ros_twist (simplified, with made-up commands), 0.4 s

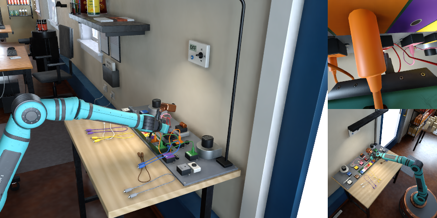R 1023 -241 64, 87 6 -49, -7 100 0, 13. Camera -128 -1201 802, 70 61 -38, 66 -75 2

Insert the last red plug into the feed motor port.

twist: {linear: {x: 0.000, y: 0.001, z: -0.020}, angular: {x: 0.00, y: 0.00, z: 0.00}}
gripper: {position: 0.000}
